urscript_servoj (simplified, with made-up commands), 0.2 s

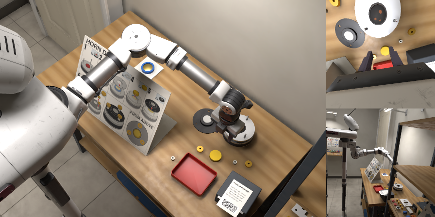R joints -6 104 108 91 76 73 -81, 687 -331 910, 1 1 -100, 1 -100 -1, 46. Torso joints 675. Base. Camera 62 -655 2195, 36 37 -85, 70 -72 -1
servoj([-0.1036, 1.8178, 1.8822, 1.5857, 1.3307, 1.2706, -1.4176])
rq_move(149)
set_torso([0.675])
set_base([0.000, 0.000, 0.0000])

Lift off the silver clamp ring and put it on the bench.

servoj([-0.1041, 1.7908, 1.8510, 1.4178, 1.3134, 1.3412, -1.0012])
